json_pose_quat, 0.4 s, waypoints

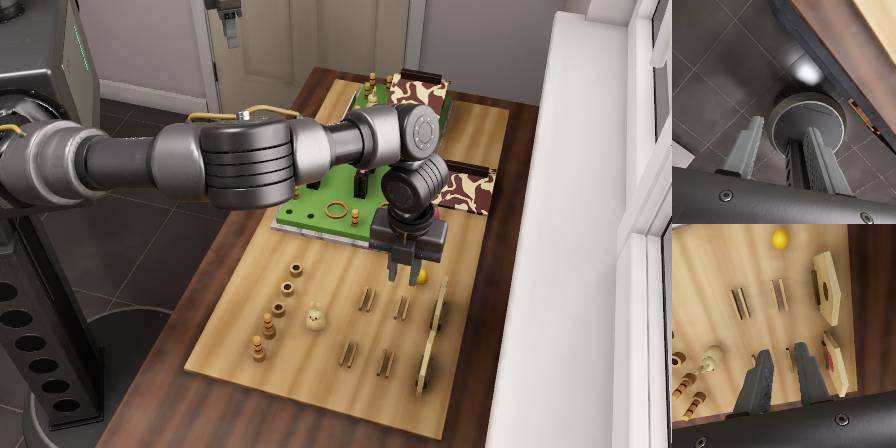R 601 -397 156, 0 0 -100, 87 -49 0, 22. L 409 290 210, 0 0 -100, 7 -100 0, 40. Camera 339 -1046 1006, 16 67 -73, 97 -22 0
{"right": {"position": [0.601, -0.397, 0.156], "rotation": [0.002, -0.862, -0.506, 0.000], "gripper": 0.022}, "left": {"position": [0.409, 0.290, 0.210], "rotation": [0.000, 0.999, 0.033, -0.001], "gripper": 0.040}}

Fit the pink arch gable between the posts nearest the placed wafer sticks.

{"right": {"position": [0.616, -0.502, 0.130], "rotation": [0.000, -0.865, -0.502, 0.001]}}
